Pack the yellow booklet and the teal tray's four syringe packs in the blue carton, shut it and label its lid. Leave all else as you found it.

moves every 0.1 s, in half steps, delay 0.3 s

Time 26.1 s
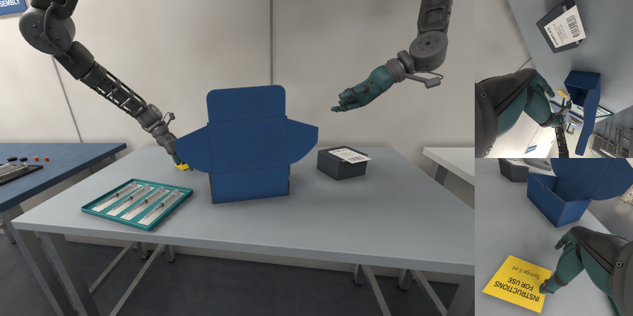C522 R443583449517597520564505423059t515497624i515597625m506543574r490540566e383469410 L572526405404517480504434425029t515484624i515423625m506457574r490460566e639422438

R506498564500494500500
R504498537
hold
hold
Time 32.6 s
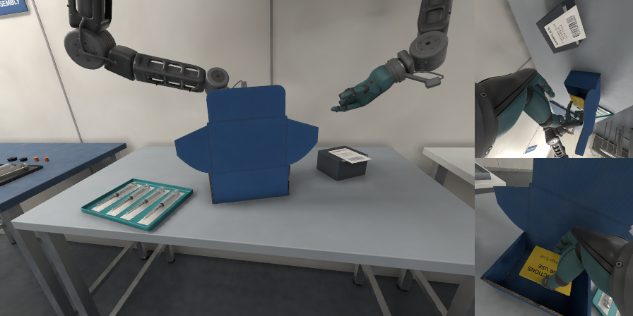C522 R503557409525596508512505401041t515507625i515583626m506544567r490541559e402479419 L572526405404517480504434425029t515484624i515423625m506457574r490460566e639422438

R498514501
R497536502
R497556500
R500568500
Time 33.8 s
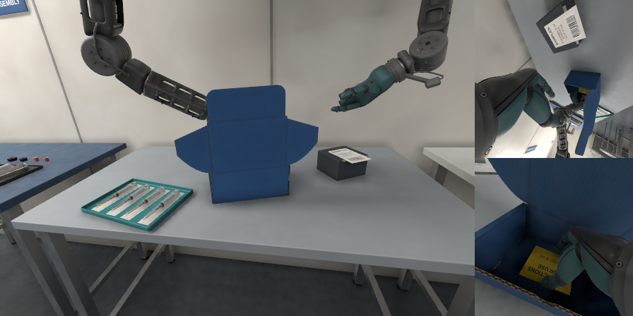C522 R503583409525596508512505401041t515507625i515583626m506544567r490541559e414485417 L572526405404517480504434425029t515484624i515423625m506457574r490460566e639422437

hold
hold
Rt501504500i500497500
Rt500501500i500499500
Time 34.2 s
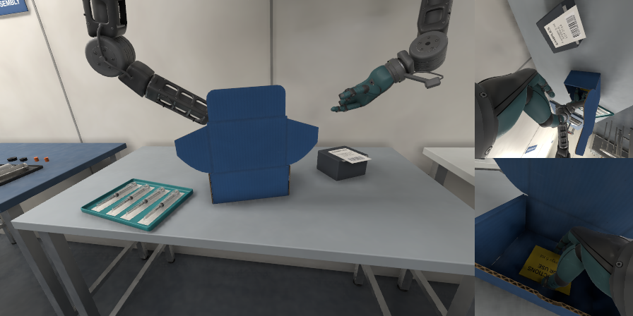C522 R503586409525596508512505401041t515507625i515583626m506544567r490541559e415485416 L572526405404517480504434425029t515484624i515423625m506457574r490460566e639422437

Rt500499500i500501500
Rt500496500i500504500
Rt500494500i500507500
Rt500493500i500509500m500500504r500499503
Rm500500506r500499505
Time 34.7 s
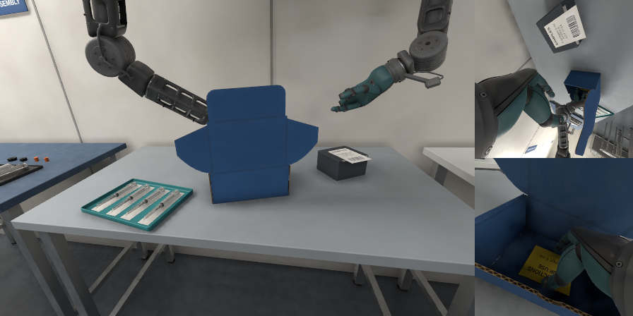C522 R503586409525596508512505401042t516506625i515584626m506544567r490541559e415485416 L572526405404517480504434425029t515484624i515423625m506457574r490460566e639422437

Rm500500506r500499505
R500496500m500500504r500500504
R500484500
R500474500
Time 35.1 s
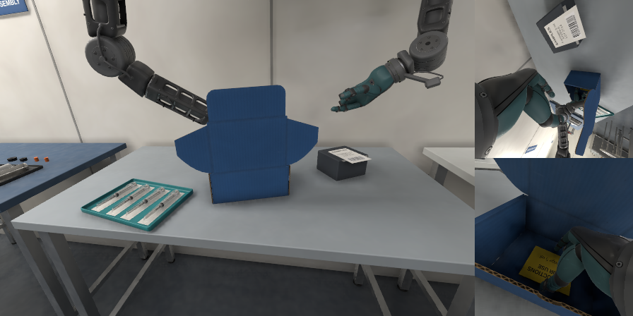C522 R503586409525596508512505401053t515500625i515593626m506543572r490540564e415485416 L572526405404517480504434425029t515484624i515423625m506457574r490460566e639422437

R500482500
R500494500
hold
hold
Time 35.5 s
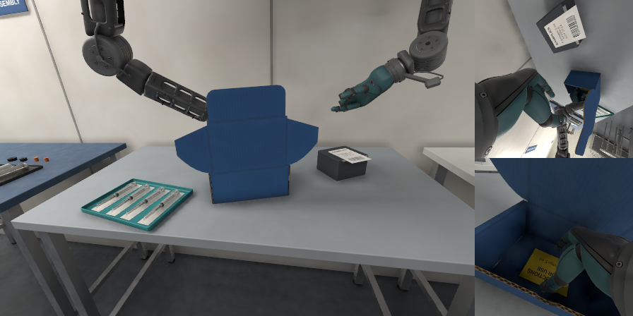C522 R503582409525596508512505401054t515499625i515593626m506543574r490540566e413484417 L572526405404517480504434425029t515484624i515423625m506457574r490460566e639422437

R498472501t499507500i500495500
R498442504t499511500i500490500
R496418508500498500500t500511500
R493408507498492501500t500510500i500491500e451480500
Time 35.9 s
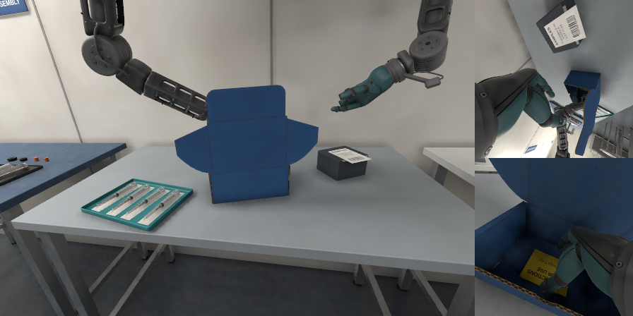C522 R503580409525596508512505401052t515500625i515592626m506543574r490540566e411484417 L572526405404517480504434425029t515484624i515423625m506457574r490460566e639422437

R480422509497482500500t500510500i500491500
R460444513498470497500t500502500i500497500r500500499
R435462516498464497500t500501500i500496500r500500501
R417472514498464497500t500502500i500497500
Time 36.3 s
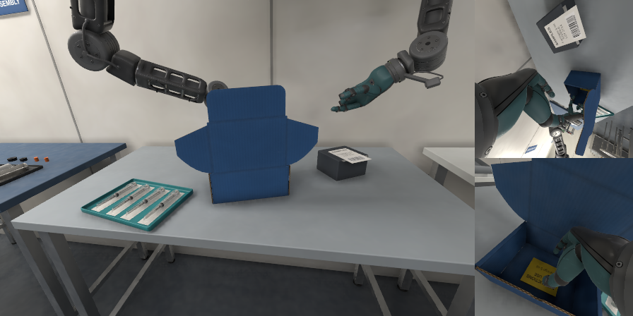C522 R500562411525597509518504402033t515514625i515580626m506543574r490540566e401479417 L572526405404517480504434425029t515484624i515423625m506457574r490460566e639422438

R405482511498468497500r500500501
R399492510498470497500t500501499i500496499
R397500506499472498500t500502500i500499500
R396504502499474498500
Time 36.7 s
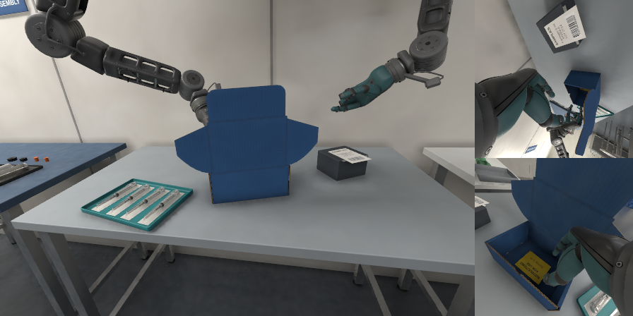C522 R483555414524596514543502410028t515516625i515576626m506543574r490540566e382468408 L572526405404517480504434425029t515484624i515423625m506457574r490460566e639422438

R396508498499474498500i500501500
R396514495500474497500
R399520488500474497500
R403526480499472498500
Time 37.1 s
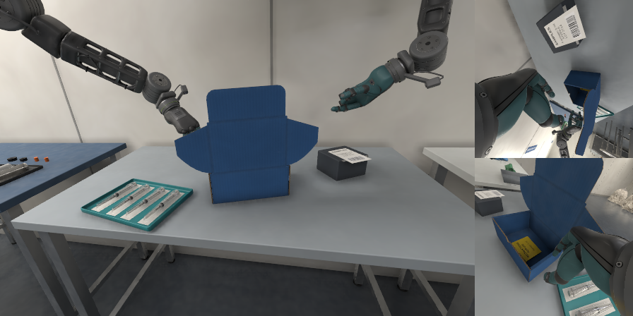C522 R461556415522596517561500421026t515518625i515575626m506543574r490540566e369453398 L572526405404517480504434425029t515484624i515423625m506457574r490460566e639422438

R410534466498470497500
R423542454499470496500
R451550437500468497500
R483554424500468497500
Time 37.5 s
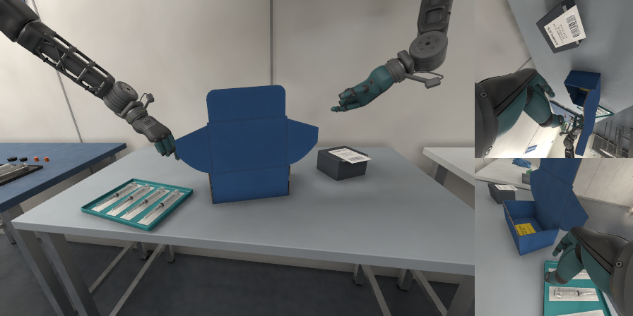C522 R440561411520596521576498435026t515518625i515575625m506543574r490540566e364443390 L572526405404517480504434425029t515484624i515423625m506457574r490460566e639422438

R517552417502474499500
R538546422502480499500
R539542441500486500500e539540448
R527538462500490500500e536536460
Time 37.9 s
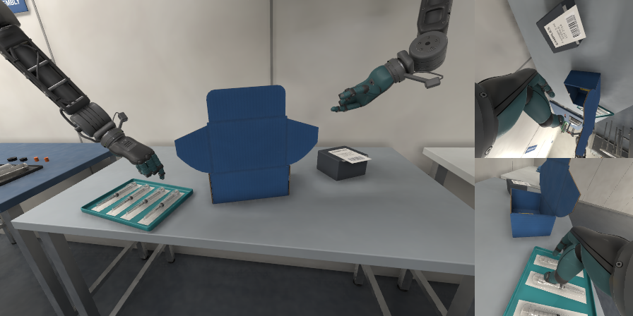C522 R434573395517595526589497454026t515518625i515575625m506543574r490540566e368447381 L572526405404517480504434425029t515484624i515423625m506457574r490460566e639422438

R513524484
hold
R500500503
hold
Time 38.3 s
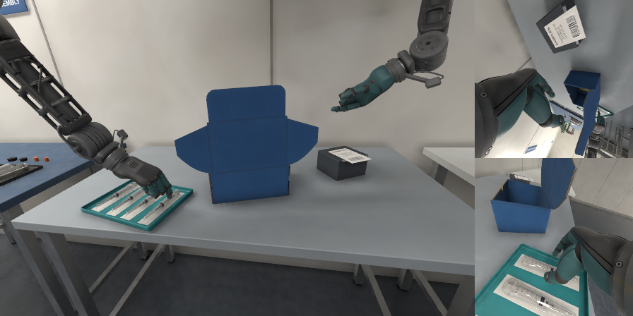C522 R440580386515595527592496461026t515518625i515575625m506543574r490540566e375455373 L572526405404517480504434425029t515484624i515423625m506457574r490460566e639422438

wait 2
R500502500t500505500i500495500
R500508500
R500510503t500501500i500499500
R500510503t500506499i500495499m500500499r500500498
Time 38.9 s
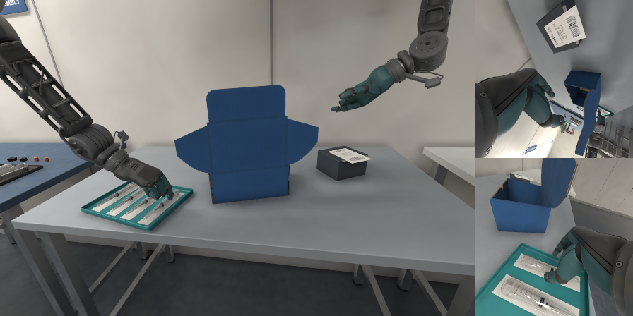C522 R440580387515595527592496461026t515518625i515575625m506543574r490540566e375455373 L572526405404517480504434425029t515484624i515423625m506457574r490460566e639422438

R498512501t500501500i500499500m500500501r500500499
R498512501t500505499i500495499m500500499r500500499
R500512500t500504499i500496499m500500497r500500497
R500512500t500499500i499500500m500500501r500500501
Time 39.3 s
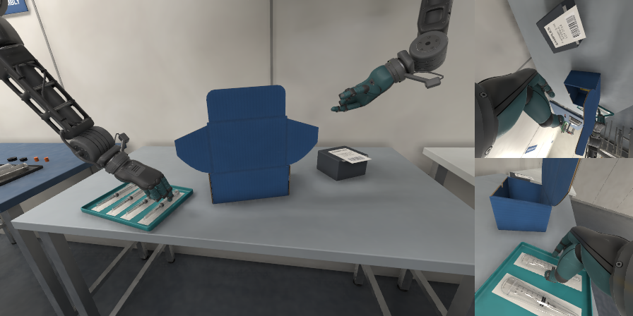C522 R440583387515595527592496461018t515524624i515570625m506543573r490541566e376457373 L572526405404517480504434425029t515484624i515423625m506457574r490460566e639422438

R500510500
R500508500i500503501m500500502
R500508500m500501501
R502510499
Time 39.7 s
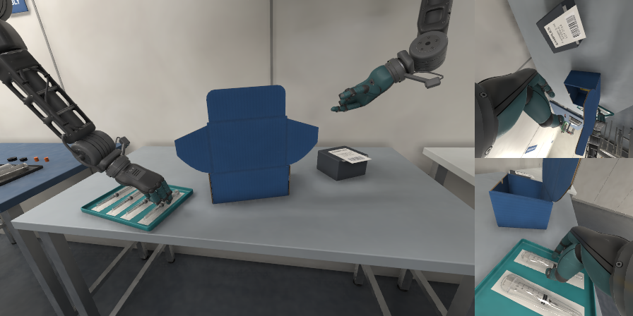C522 R440585387515595527592496461014t515526624i515568625m506543573r490540565e378459373 L572526405404517480504434425029t515484624i515423625m506457574r490460566e639422438

R500510500
R500500500
hold
hold
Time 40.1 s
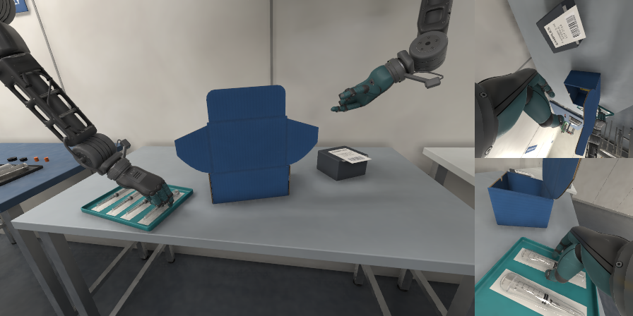C522 R440587387515595527592496461018t516524624i515570625m506544574r490540566e378460373 L572526405404517480504434425029t515484624i515423625m506457574r490460566e639422438

hold
hold
Rt499500500
Rt499505500i499495500
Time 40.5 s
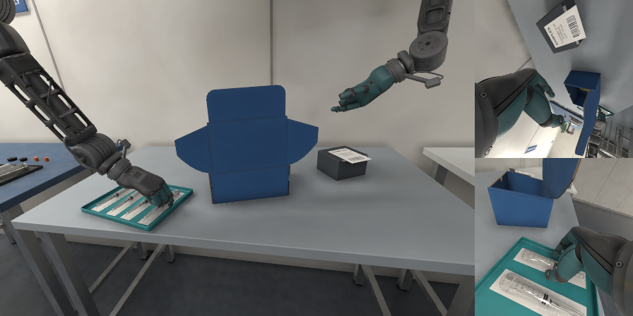C522 R440587387515595527592496461018t515524624i515570625m506544574r490540566e378459373 L572526405404517480504434425029t515484624i515423625m506457574r490460566e639422438

R497498500499498498500
Rt500505500i500495500
R497500500t500504500i500494500
R498500501t500504500i500494500
Ri500494500
R500496500t500500499i500498500
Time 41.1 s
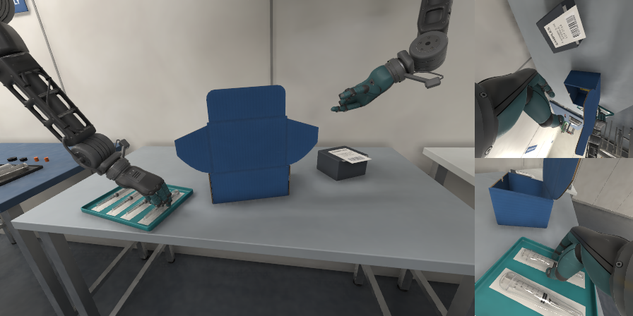C522 R440586387516595527592496462010t515529624i515565626m506544574r490541566e378459373 L572526405404517480504434425029t515484624i515423625m506457574r490460566e639422438

R500486500t501505499i501494498m500500499r500500499
R498470504500502500500t501509497i501491496m500500497r500500497
R491446516500508500500t502512497i502489496
R489428530502516499500t502513497m500500497r500500497
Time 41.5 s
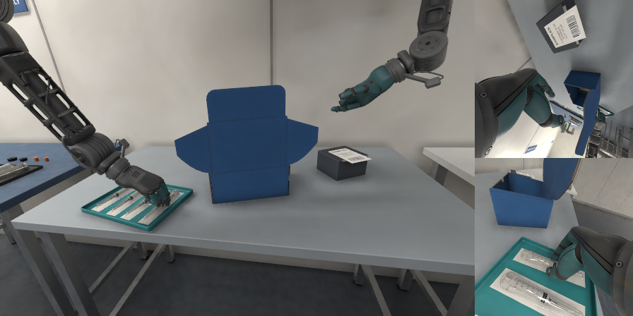C522 R440585387516595527592496462008t515529624i515561626m506544574r490541566e377458373 L572526405404517480504434425029t515484624i515423625m506457574r490460566e639422438

R495420545503522500500m500500497r500500497
R512418555501524502500m500500497
R531422561501526502500m500500497r500500497e471458552
R546430563501528502500
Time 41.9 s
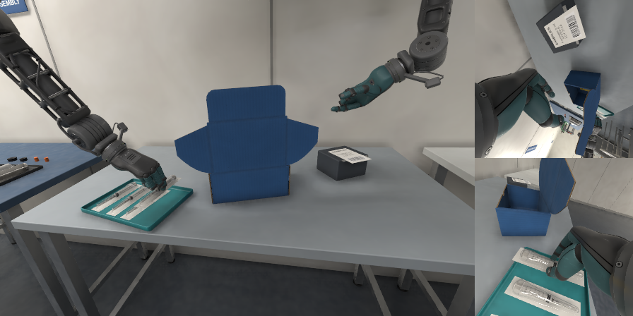C522 R438571393518595526588496452007t515530624i516560625m506544571r490541562e368447381 L572526405404517480504434425029t515484624i515423625m506457574r490460566e639422438

R560442561501528502500m500500497r500501497
R569452559501528502500
R578460555501528502500
R584466553502528503500m500500497r500501498
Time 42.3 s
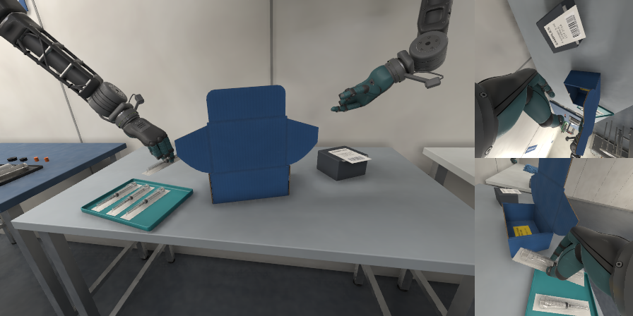C522 R448555406522595523576498435007t515530624i516560625m506544568r490541559e363441391 L572526405404517480504434425029t515484624i515423625m506457574r490460566e639422438

R588474548504530502500
R592480541503532500500
R596490533503534500500t502512496m500501498r500501499
R596500525503534500500
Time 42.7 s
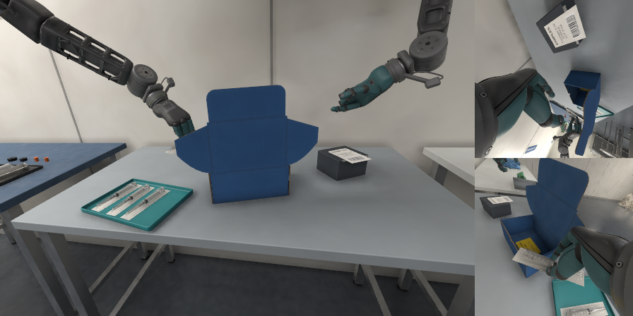C522 R466548417524595520560501420007t515530624i516560625m507544564r490542557e368451402 L572526405404517480504434425029t515484624i515423625m506457574r490460566e639422438

R590510513503536500500
R582520499504536502500
R572530488504536502500e579552547
R563536478503534500500
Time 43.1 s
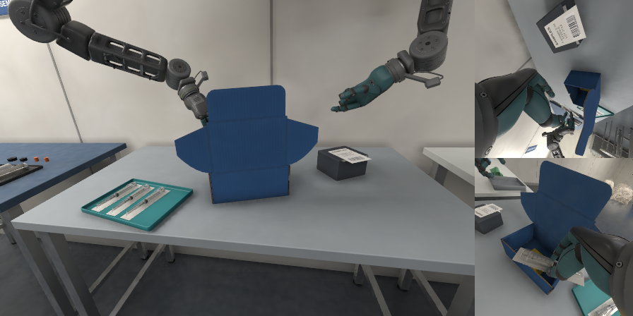C522 R486547422528595514537503407007t515530624i516560625m507545563r490543556e382464418 L572526405404517480504434425029t515484624i515423625m506457574r490460566e639422438

R549534476503528500500
R532528480503520500500
R515516487500510500500
hold
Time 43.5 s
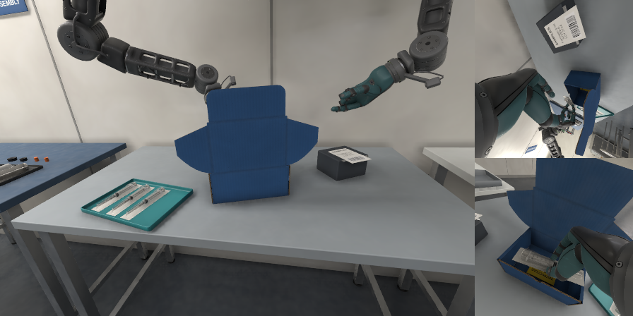C522 R500554418530595510513506401008t515530624i516560625m507545562r490543556e398474427 L572526405404517480504434425029t515484624i515423625m506457574r490460566e639422438

hold
hold
R499522498
R498544497
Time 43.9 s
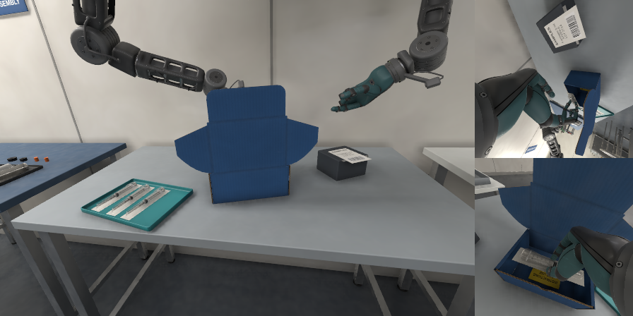C522 R502556416531595508509506401008t515530624i516560625m507545562r490543556e401475428 L572526405404517480504434425029t515484624i515423625m506457574r490460566e639422438

R499560498
R499570498
R500574500
R502570499t503513497i501491498
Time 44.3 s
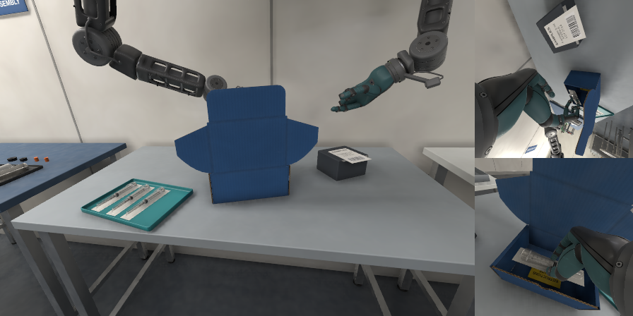C522 R502565416531595508509506401008t515530624i516560625m507545562r490543556e404477427 L572526405404517480504434425029t515484624i515423625m506457574r490460566e639422438

R501556502
R500540500
R498526501
R500518500
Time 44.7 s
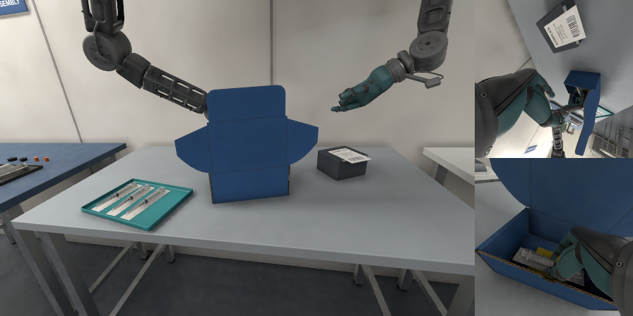C522 R502579416531595508509506401007t515531624i516561626m507545562r490543556e411481425 L572526405404517480504434425029t515484624i515423625m506457574r490460566e639422438

R500510500
hold
R500500500
hold
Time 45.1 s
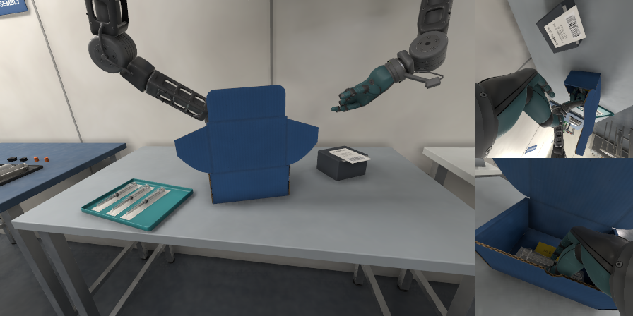C522 R502584416531595508509506401007t516531624i516561626m507545562r490543556e413482424 L572526405404517480504434425029t515484624i515423625m506457574r490460566e639422438

Rt502509497i501492497
Rt500503499i500497499
R500496500t500499500i500501500
R500488500t500497500i500504500
R499478498t500495500i500506500e485496496
R500460493t500486500i500515500m500499505r500498504
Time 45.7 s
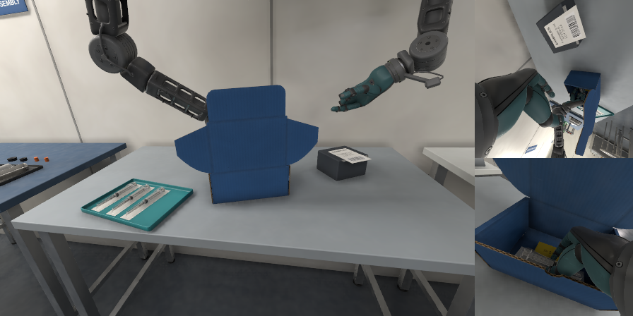C522 R502584416531595508509506401008t516530624i515561625m507545562r490543556e413482424 L572526405404517480504434425029t515484624i515423625m506457574r490460566e639422438

R500440486t500485500i500512500m500499504r500499505
R496416488500498500500t500492500i500507500m500500506r500500506
R490404492500492500500t500499500m500500506r500499506
R466410497497480500500m500500506
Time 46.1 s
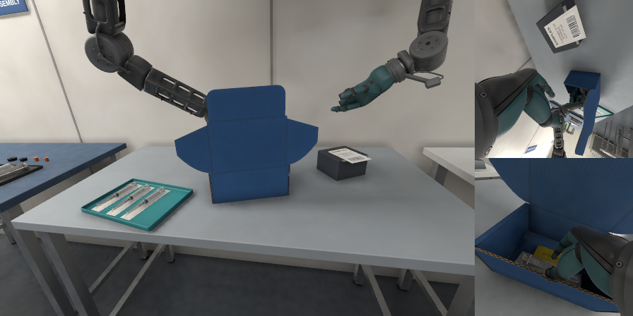C522 R502577415531595508509506401021t515522625i515572626m507545565r490542558e408480425 L572526405404517480504434425029t515484624i515423625m506457574r490460566e639422438

R440426501496470501500m500499505r500498504
R414448499496466501500e401446442
R402466496496468498500
R396480488498470497500
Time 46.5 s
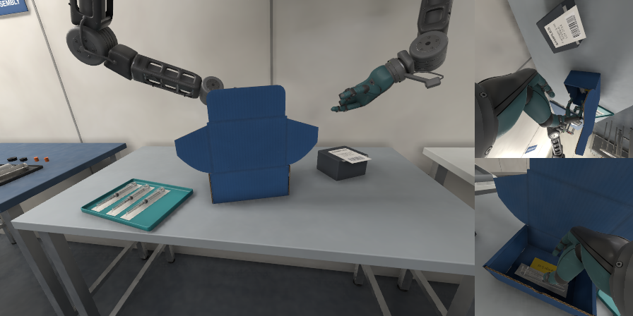C522 R497558414530595511519505402027t516517625i515575626m507544572r490541564e392472422 L572526405404517480504434425029t515484624i515423625m506457574r490460566e639422438

R393492487497472500500
R394502484497472500500
R394508481496472498500
R395514479498474497500
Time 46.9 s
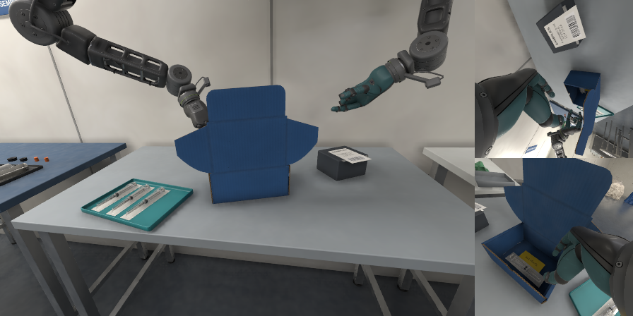C522 R476551412527595515542503409027t516518625i515575626m507544574r490540566e373457407 L572526405404517480504434425029t515484624i515423625m506457574r490460566e639422438

R396522478499474498500
R401530474497472500500
R406538471497470500500
R414550468499466498500
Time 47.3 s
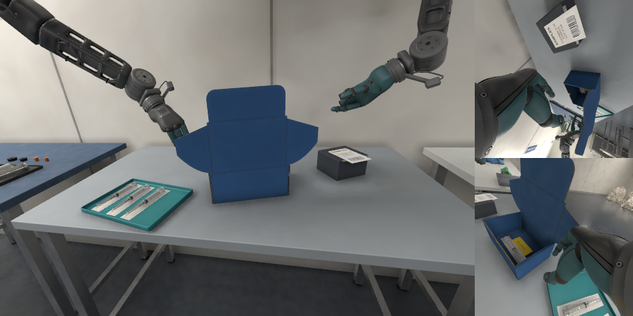C522 R452553408525595519559500419027t516518625i515575626m507544574r490540566e364443395 L572526405404517480504434425029t515484624i515423625m506457574r490460566e639422438

R424558461498464497500
R443568457498464497500
R465574456499466498500
R486570466499474498500
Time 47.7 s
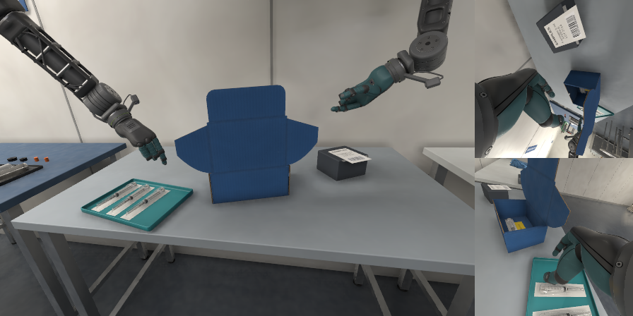C522 R432562402521595522577498436027t516518625i515575626m507544574r490540566e363440388 L572526405404517480504434425029t515484624i515423625m506457574r490460566e639422438

R496558476499482498500
R499534491
hold
R501500502
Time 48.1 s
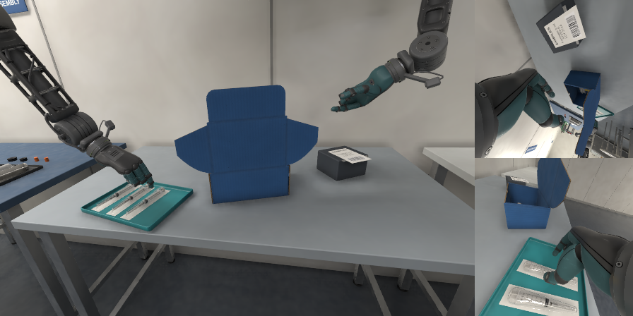C522 R425577394518595525589495454027t516518625i515575626m507544574r490540566e369450382 L572526405404517480504434425029t515484624i515423625m506457574r490460566e639422438

hold
hold
hold
R498516501t500505500i500494500
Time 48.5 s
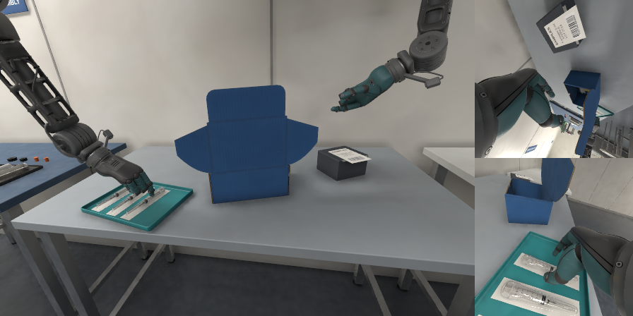C522 R425580393518595526590495456027t516518625i515575626m507544574r490540566e370451382 L572526405404517480504434425029t515484624i515423625m506457574r490460566e639422438

R500530503
R503530500t500505500i500494500
R500522500t500505500i500494500
R499512498t499505500i499494500
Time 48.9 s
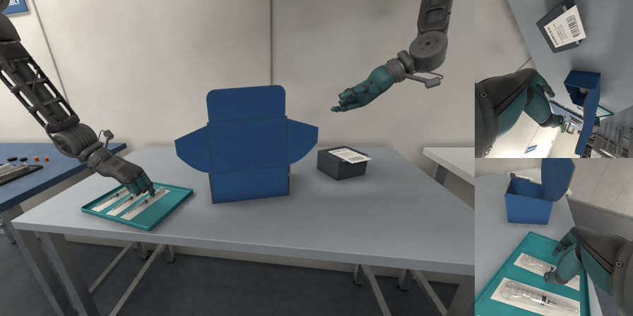C522 R425582393518595526590495456023t516520625i515573626m507544574r490540566e371454382 L572526405404517480504434425029t515484624i515423625m506457574r490460566e639422438

Ri500494500
Rt499505500i500494500
Rt500505500i501493500
Rt500505500i501493500
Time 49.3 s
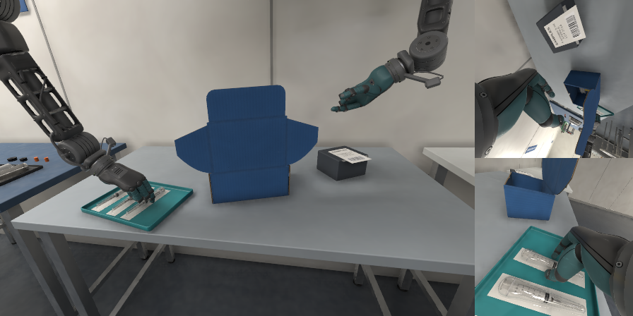C522 R426586393518595526590495456014t515525625i515566626m507544574r490540566e373457382 L572526405404517480504434425029t515484624i515423625m506457574r490460566e639422438

R498498501t500501499i500497499
R498488501t501506498i501494498r500500499
R501472502500502500500t501511497i501491496m500500497r500500497
R505452511500510500500t502514496i502489496
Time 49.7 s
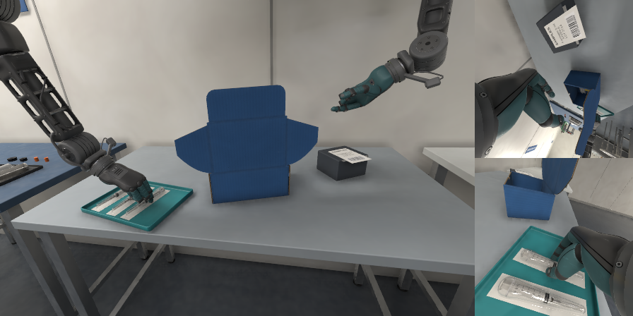C522 R426586393518595526590495456008t515528625i516560627m507544574r490540566e373456382 L572526405404517480504434425029t515484624i515423625m506457574r490460566e639422438

R511434522500520497500m500500497r500500497e466450521
R523426533499528496500m500500497r500500497e467450530
R537426535498532497500t502513497m500500497e474456536
R554428538498534497500m500500497r500500497
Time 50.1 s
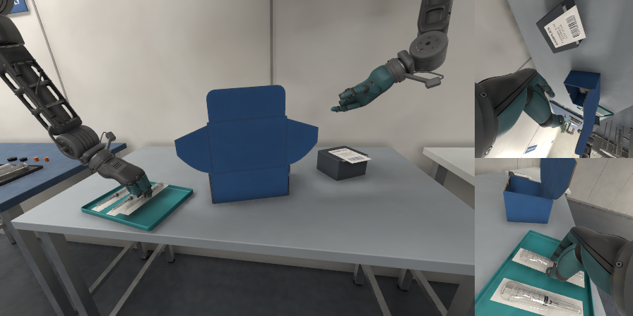C522 R426578395519595525587495452007t514529624i516559625m507544571r490540563e368448385 L572526405404517480504434425029t515484624i515423625m506457574r490460566e639422438

R564432536498534497500
R573438532498534497500m500500497r500501497
R581446529498532497500
R589454523496530498500
